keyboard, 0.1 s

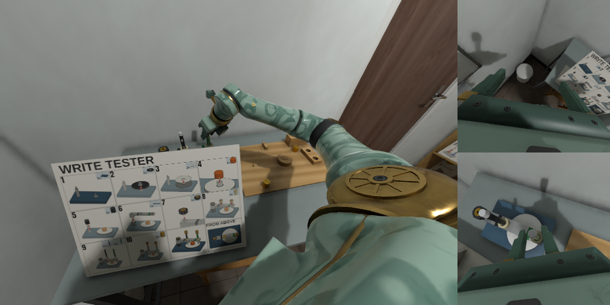R -84 338 505, -43 81 41, 69 0 72, 31. L -464 92 -158, -39 73 56, 78 -5 62, 110. Base. Head -43 41. Camera 500, 0 65 76, 100 0 0

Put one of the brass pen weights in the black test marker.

R> d1 r13 s1 z19
